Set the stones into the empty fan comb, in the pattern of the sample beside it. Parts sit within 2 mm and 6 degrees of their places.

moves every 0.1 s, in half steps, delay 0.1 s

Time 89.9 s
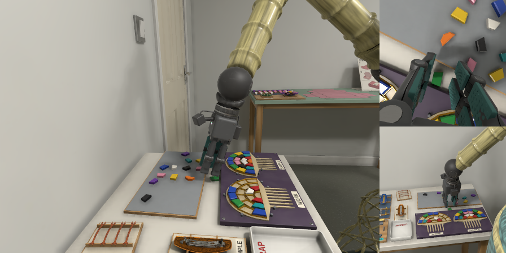C517 R513573396471596500500500600034e590435460

hold
hold
R500504494499492502490
R499508489499484502500
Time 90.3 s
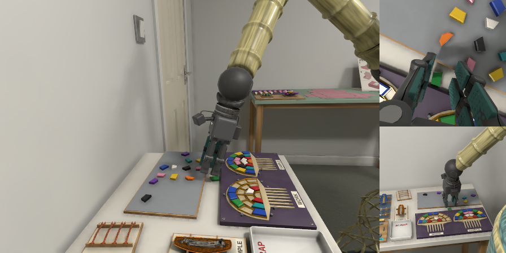C517 R513573396471596500500500600034e590435459

R498508493499488502500
R499508498
R501512498
R500518500
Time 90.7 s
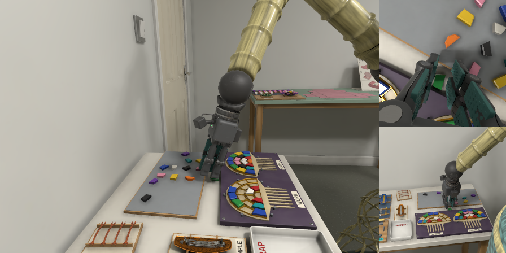C517 R513575395470595498493500600024e589436460

R499518502
R500512500
hold
hold
